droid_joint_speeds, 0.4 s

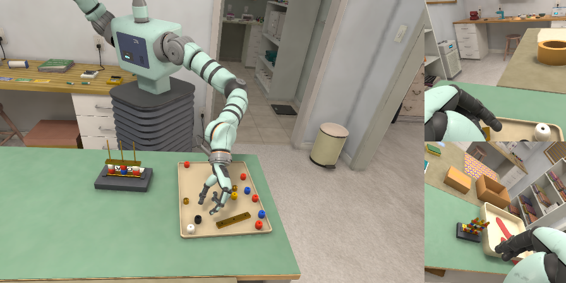R joints 150 47 -85 89 -108 111 -142, 405 4 474, 0 0 -100, 100 0 0, 81, tips 13 -10 103, 18 89 104, 3 90 105. L joints 2 73 6 75 59 -44 99, 482 700 46, 62 -15 -77, -24 -97 0, 18, tips 13 -18 104, 13 -61 105, 6 -36 63. Torso joints 240. Base. Camera 882 936 536, -73 -44 -53, -56 82 9

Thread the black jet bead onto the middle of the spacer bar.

[0.00, 0.00, 0.00, 0.00, 0.00, 0.00, 0.00, 0.00, 0.000, 0.000, 0.000, 0.000, 0.000, 0.000, 0.000, 0.000, 0.000, 0.29, -0.17, -0.17, -0.20, -0.16, 0.03, -0.05, 0.78, 0.000, -0.004, 0.000, 0.000, 0.000, 0.000, 0.000, 0.000, 0.000, 0.000, 0.000, 0.000, 0.000]
